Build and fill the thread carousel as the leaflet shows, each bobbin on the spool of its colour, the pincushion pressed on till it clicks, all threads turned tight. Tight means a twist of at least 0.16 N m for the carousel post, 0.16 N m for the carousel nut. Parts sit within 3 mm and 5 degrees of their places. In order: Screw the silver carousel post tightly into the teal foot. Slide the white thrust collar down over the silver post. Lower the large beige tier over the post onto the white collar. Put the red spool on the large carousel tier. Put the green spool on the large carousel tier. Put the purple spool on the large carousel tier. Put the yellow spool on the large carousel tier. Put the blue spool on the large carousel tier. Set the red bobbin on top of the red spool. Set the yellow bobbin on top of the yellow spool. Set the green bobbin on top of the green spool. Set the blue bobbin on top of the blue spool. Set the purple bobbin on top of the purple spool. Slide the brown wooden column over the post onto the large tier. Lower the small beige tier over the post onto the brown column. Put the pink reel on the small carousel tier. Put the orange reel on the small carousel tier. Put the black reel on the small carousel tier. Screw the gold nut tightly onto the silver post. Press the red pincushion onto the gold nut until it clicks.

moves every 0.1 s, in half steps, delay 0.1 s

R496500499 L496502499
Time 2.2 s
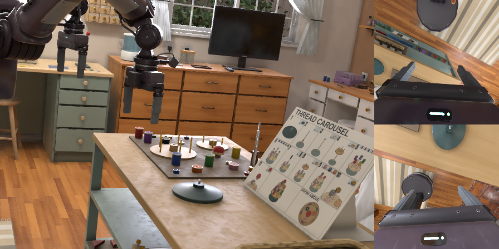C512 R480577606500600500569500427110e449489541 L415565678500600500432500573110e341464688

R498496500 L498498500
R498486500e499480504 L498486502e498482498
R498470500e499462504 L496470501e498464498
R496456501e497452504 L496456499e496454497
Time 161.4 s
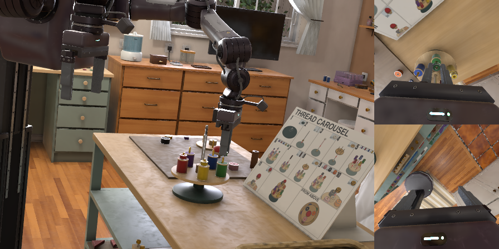C512 R455551525499600500468500405110e376463522 L541600622500600500471500404020e505503681

L494522501502500500511
L494516499
L494510499
hold
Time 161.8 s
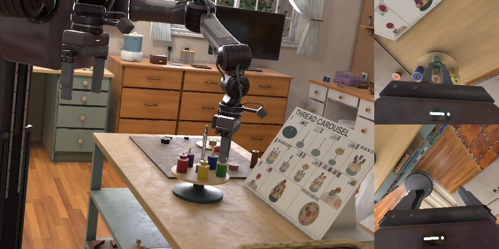C512 R455551525499600500468500405110e376463522 L541604622500600500471500404024e505505680

hold
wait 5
L492502500
hold
L494502501
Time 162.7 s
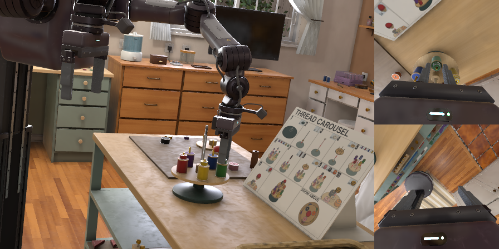C512 R455551525499600500468500405110e376463522 L541604622500600500471500404031e505505681

hold
hold
L493486503500500500507
L493472507
L489460524
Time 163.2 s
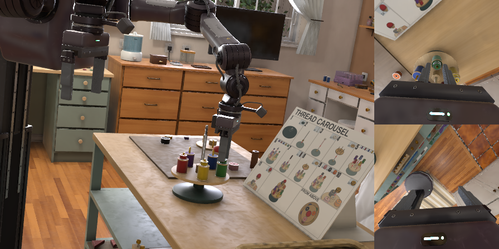C512 R455551525499600500468500405110e376463522 L541601622500600500471500404031e505504682

L480458547
L468470569
L453490582
L439512581
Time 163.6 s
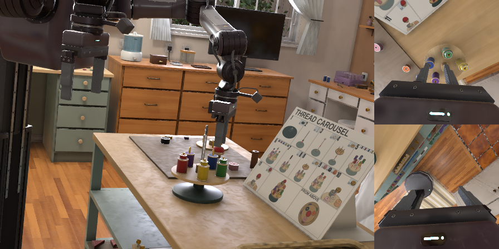C512 R455551525499600500468500405110e376463522 L535594637500600500471500404038e504500699

L430530576e483510576
L429548567
L433562558
L438574555
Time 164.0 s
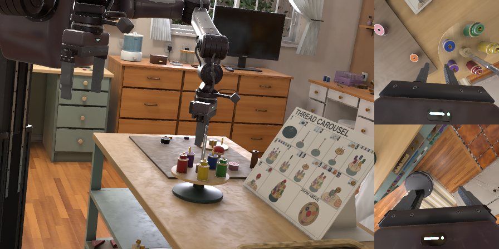C512 R454551525499600500468500405110e376463522 L521604652500600500471500404038e500503715

L444578554
L450572545
L458560536
L471538525
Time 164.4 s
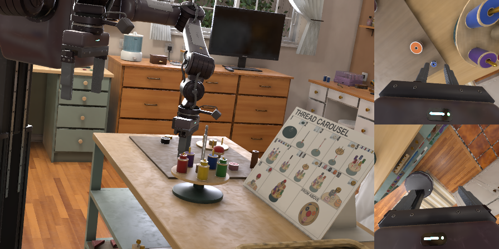C512 R455551525499600500468500405110e376463522 L511619663500600500471500404038e496510722

L483520511
L491508502
hold
hold
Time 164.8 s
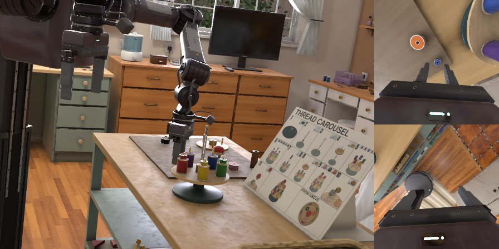C512 R455551525499600500468500405110e376463522 L509622664500600500471500404038e495512724

hold
hold
hold
L496502497
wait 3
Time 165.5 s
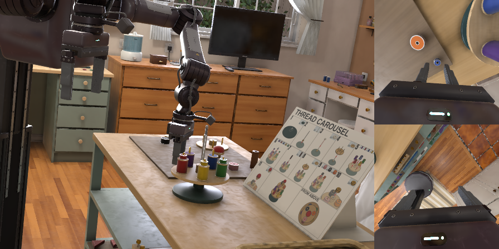C512 R455551525499600500468500405110e376463522 L509622664500600500471500404038e495512723

L496510499
L496520499
L496530497
L496534497500500500462
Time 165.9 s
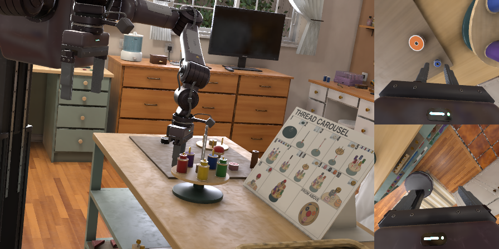C512 R454551525499600500468500405110e376463522 L509626664500600500471500404038e496514722

L496526497
L496514497
L496506499
hold
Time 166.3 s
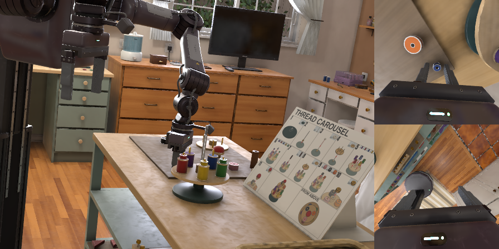C512 R455551525499600500468500405110e376463522 L509630664500600500471500404026e496515721

hold
hold
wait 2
L499490496500498500500
L501476494500496500500
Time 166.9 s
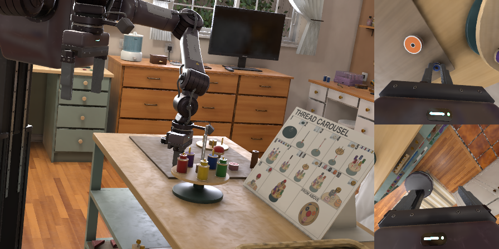C512 R455551525499600500468500405110e376463522 L509629664500600500471500404020e496515722

L509460486500492500500
L518448473502486500500
L530434461502480500500
L541426451502474500500
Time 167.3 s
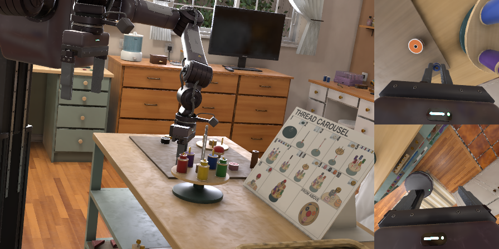C512 R454551525499600500468500405110e376463522 L513619660500600500479500402020e497511720

L546424444502470500500e521470457
L551428441500468500500e521472449
L551436441500468500500e520474443
L546448444500468500500e519470438
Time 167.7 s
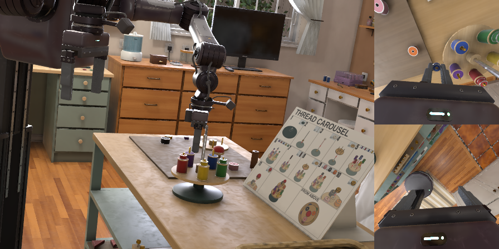C512 R455551525499600500468500405110e376463522 L525603648500600500502500400020e502504710

L540466453500472498500e514478440
L532478462500478498500
L517490475500486500500
L507498485500494500500
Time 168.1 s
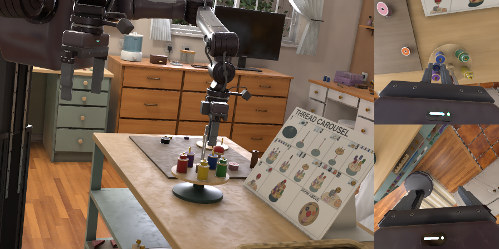C512 R455551525499600500468500405110e375464522 L534596639500600500521500402020e504500701

L501504494
hold
hold
L494500499
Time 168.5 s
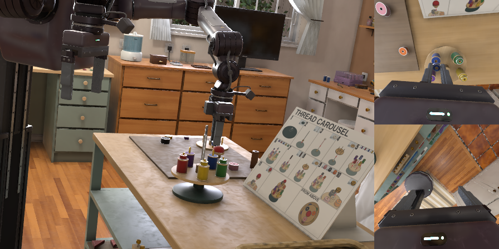C512 R455551525499600500468500405110e375464522 L535596638500600500523500403020e504500700

L494500499500498500500
hold
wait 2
L494506499
L496510501
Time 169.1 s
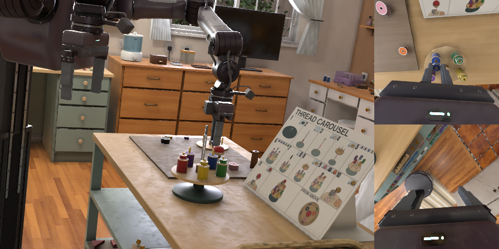C512 R455551525499600500468500405110e375464522 L535596638500600500523500403020e504501700

L496516501
L496520499
L494526499
L494528499502500500511
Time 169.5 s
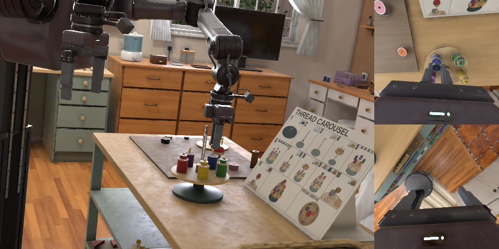C512 R455551525499600500468500405110e375464522 L535600638500600500523500403020e504503699

L494522499
L494514499
hold
L496502499
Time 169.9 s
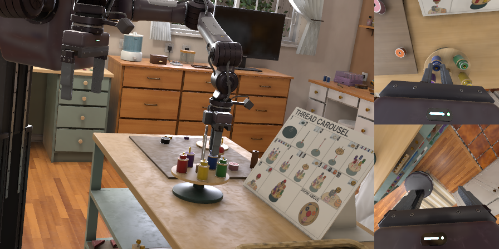C512 R455551525499600500468500405110e375464522 L535604638500600501523501403029e504504698

hold
hold
hold
hold
L494490501500500500507
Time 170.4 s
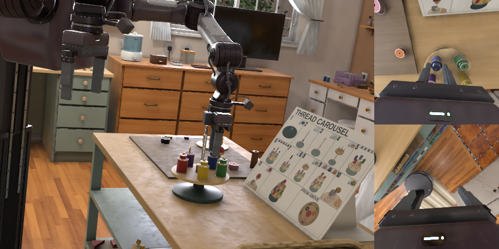C512 R455551525499600500468500405110e375464522 L535604638500600501523501403031e504504698

L493478507
L491468525500502500500
L489468545500504500500
L486480571500506500500
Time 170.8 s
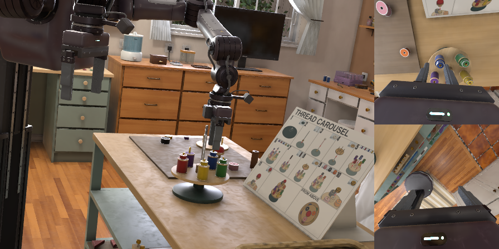C512 R455551525499600500468500405110e375464522 L534598644500600500522500402038e503501705

L481496592500506500500
L480510608500506500500e465502581
L478520618502508500500
L477524622502510500500
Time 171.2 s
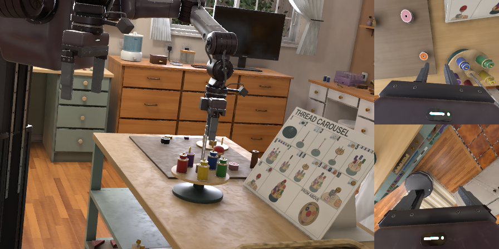C512 R455551525499600500468500405110e375464522 L531599667500600500516500401038e494501725

L477528626502510502500
L476528630500508500500
L475528632500508500500
L475528632502510500500
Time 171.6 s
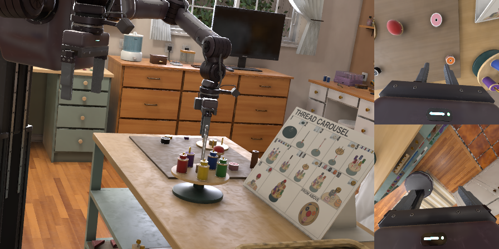C512 R455551525499600500468500405110e376464522 L527605695500600500509500400038e477506744

L476528630502510500500
L475528632500508500500
L475528632500510500500
L475526632502510500500
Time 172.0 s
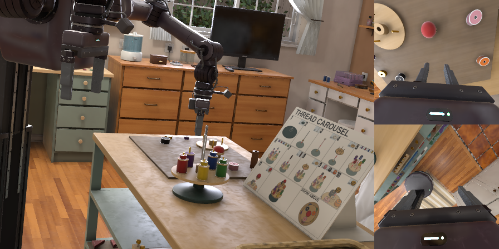C512 R454551525499600500468500405110e376464522 L523611724500600500502500400038e459510755

L476526630502510500500
L476526628500510500500
L477526626500510500500
L475526622500508500500
